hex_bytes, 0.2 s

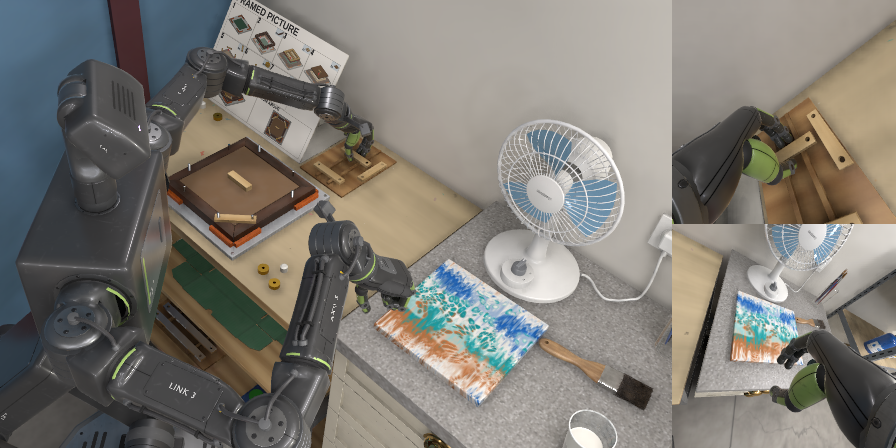R 156 964 792, 0 100 0, 94 0 34, 33, tips 15 23 124, 23 71 125, 6 71 125, -10 40 66, -21 39 60. L 149 1165 1451, 0 100 0, -70 0 -71, 23, tips 15 -28 124, 24 -66 125, 7 -66 125, -10 -40 66, -21 -39 59. Base. Camera 1191, 6 70 71, 100 -8 0

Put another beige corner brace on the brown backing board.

800800800800800800A61800800800800800800800800800800800800800800800801803817800800800D468017EA80080081E80180081E801800800800800800800800800800
